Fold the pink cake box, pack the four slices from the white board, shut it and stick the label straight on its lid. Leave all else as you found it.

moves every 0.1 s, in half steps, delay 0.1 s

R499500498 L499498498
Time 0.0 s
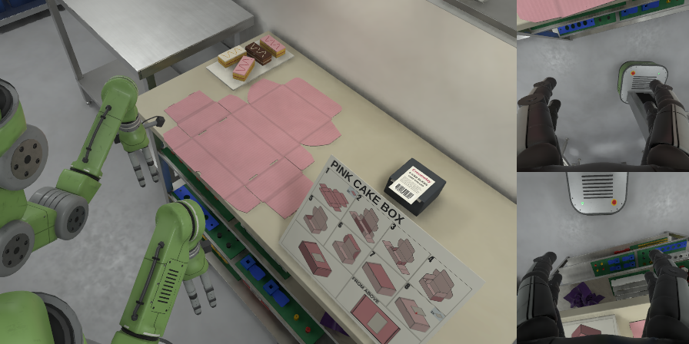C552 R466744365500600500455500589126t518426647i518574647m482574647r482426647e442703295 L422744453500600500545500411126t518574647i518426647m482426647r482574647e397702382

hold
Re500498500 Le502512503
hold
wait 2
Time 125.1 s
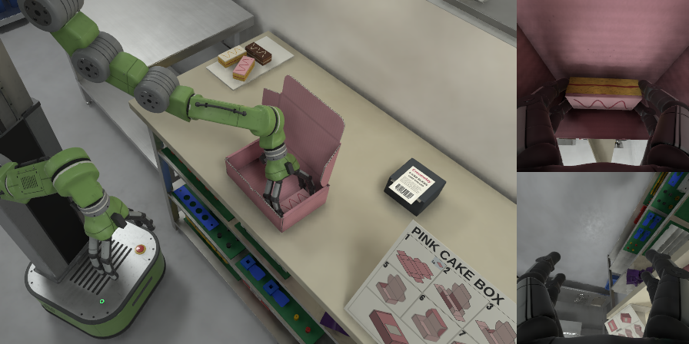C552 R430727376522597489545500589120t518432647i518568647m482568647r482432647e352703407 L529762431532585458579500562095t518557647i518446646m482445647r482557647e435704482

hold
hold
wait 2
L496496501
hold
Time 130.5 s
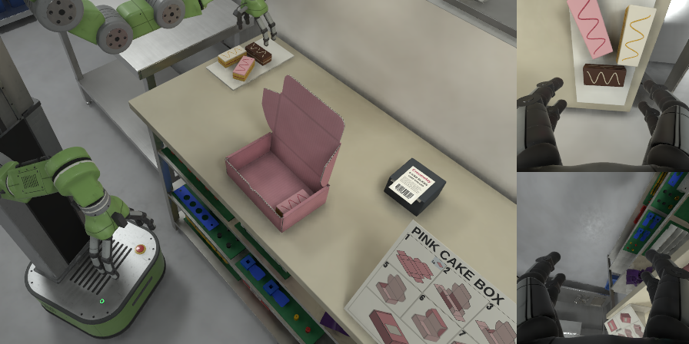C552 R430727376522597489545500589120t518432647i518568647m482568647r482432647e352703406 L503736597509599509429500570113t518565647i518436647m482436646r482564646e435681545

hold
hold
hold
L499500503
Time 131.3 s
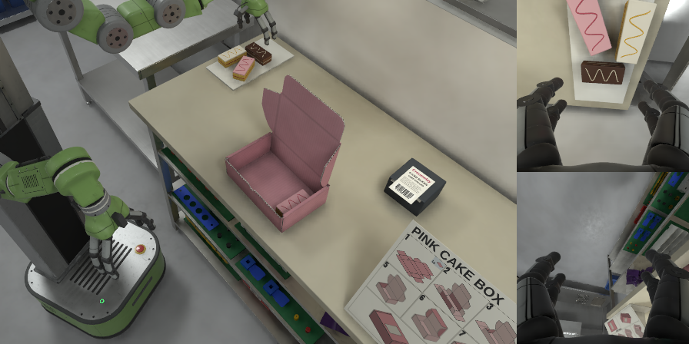C552 R430727376522597489545500589120t518432647i518568647m482568647r482432647e352703406 L503737597510599510429500570113t518565647i518436647m482436646r482564646e435681544

hold
L500542500500502500500t500503500i500496500m500496500r500504500
L503584501500506500500
L503598501r500503500
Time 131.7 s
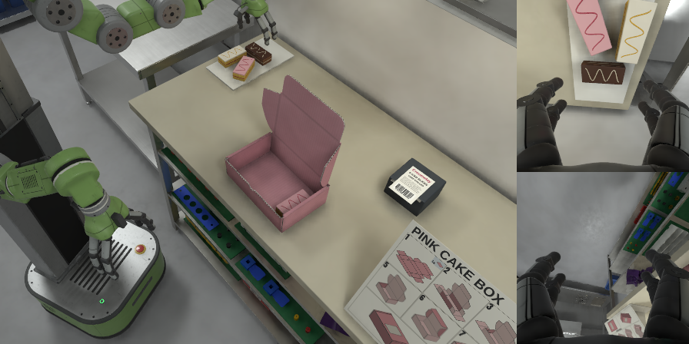C552 R429727376522597489545500589120t518432647i518568647m482568647r482432647e352703406 L504742597510599510430500571117t518567647i518434647m482434646r482567646e435684545

L504580502502504499500
L501566502
L498554501
L497530499
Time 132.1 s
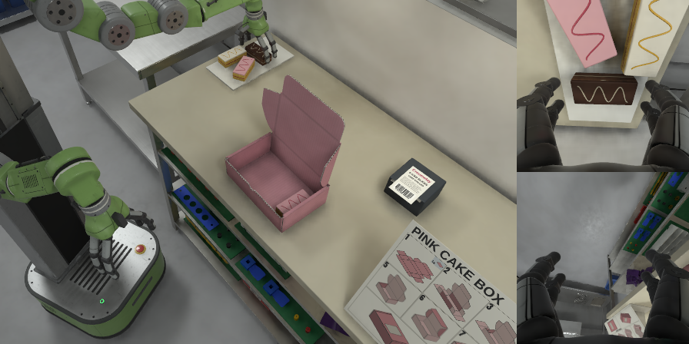C552 R430727376522597489545500589120t518432647i518568647m482568647r482432647e352703406 L505759597510599510431500573121t518568647i518432647m482432646r482568646e437688546

hold
hold
hold
hold
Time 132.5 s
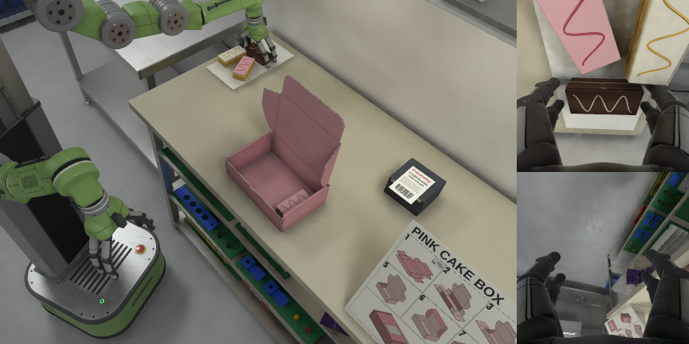C552 R430727376522597489545500589120t518432647i518568647m482568647r482432647e352703406 L505761597510599510431500573121t518568647i518432647m482432646r482568646e437688546

Lt501500500
L496498498
Lt501499500
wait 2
Lt500495500i500505500m500506500r500494500
hold
Lm500506500
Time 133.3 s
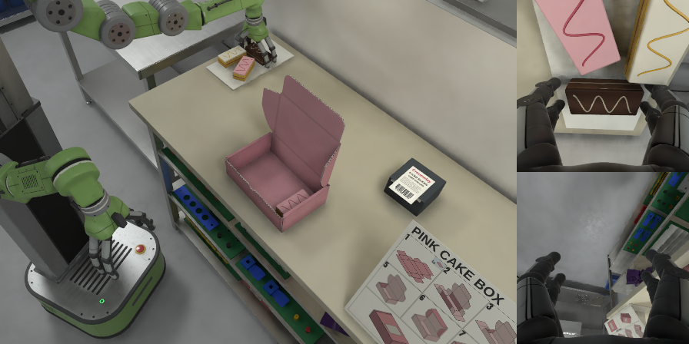C552 R430727376522597489545500589120t518432647i518568647m482568647r482432647e352703406 L505761597510599510431500573113t519564647i518435647m482436646r482564647e437689545

Lt500498500i500504500m500505500r500495500
Lt500498500i500504500m500506500r500495500
Lt500498500i500504500m500506500r500495500
Lt500497500i500504500m500506500r500494500
Lt500496500i500504500m500506500r500499500
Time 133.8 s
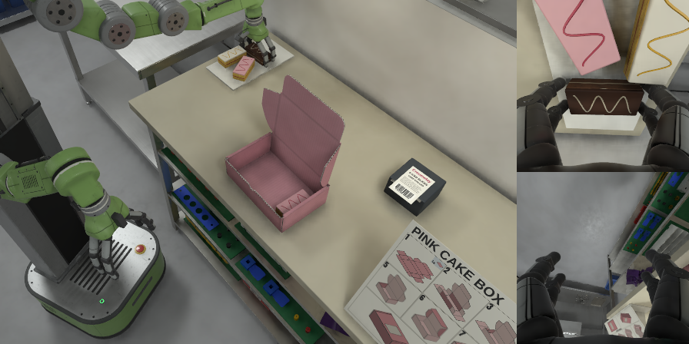C552 R430727376522597489545500589120t518432647i518568647m482568647r482432647e352703406 L505761597510599510431500573105t519561647i518440647m482443646r482558646e436689545

Lt500496500i500504500m500501500
Lt500496500i500504500
Lt500501500i500505500
Li500500499
Lt500496501i500505501m500507501r500493501
Lt500491501i500511501m500513501r500487501
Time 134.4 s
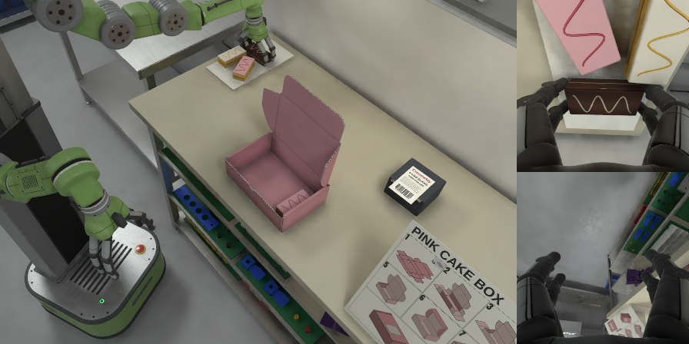C552 R430727376522597489545500589120t518432647i518568647m482568647r482432647e352703406 L505761597510599510431500573096t519557647i518446647m482445647r482557646e436689545

Lt500490501i500513501m500515501r500485501
Li500513501
Lr500486501
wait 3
L496476498
L496452498
L498422497
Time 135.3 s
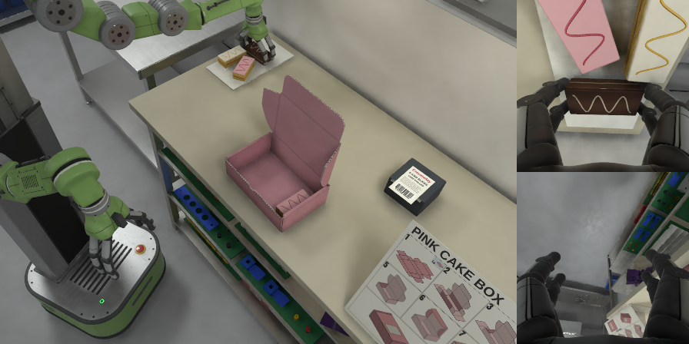C552 R430727376522597489545500589120t518432647i518568647m482568647r482432647e352703406 L505757597510599510431500573095t519557647i518446647m482446647r482557646e436688545

L493406490500502500500
L487410466501510497500
L479428435503518493500
L471452402504528492500
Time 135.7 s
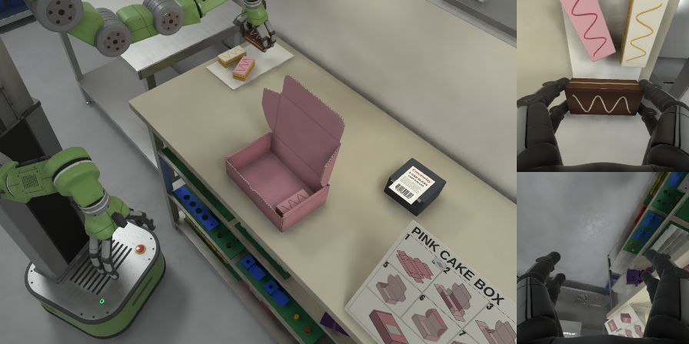C552 R430727376522597489545500589120t518432647i518568647m482568647r482432647e352703406 L503741591514598511436500577095t519557647i518446647m482446647r482557646e431688540

L467466381507534493500
L463484371504536495500
L463492371502536499500
L464498373499536503500
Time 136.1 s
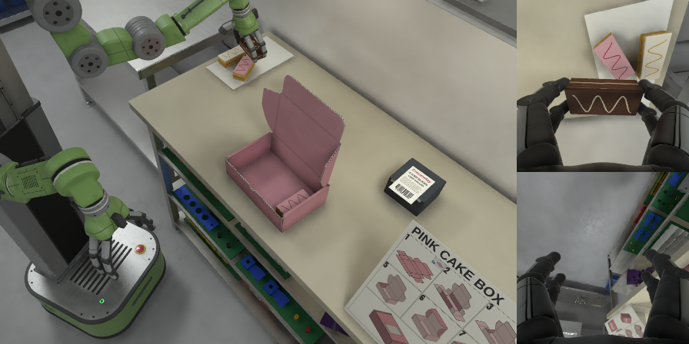C552 R430727376522597489545500589120t518432647i518568647m482568647r482432647e352703406 L497736566521597511456499590095t519557647i518446647m482446647r482557646e418698524

L466500372499538503500
L465502370498538501500
L464500368498538501500
L464498368499538503500
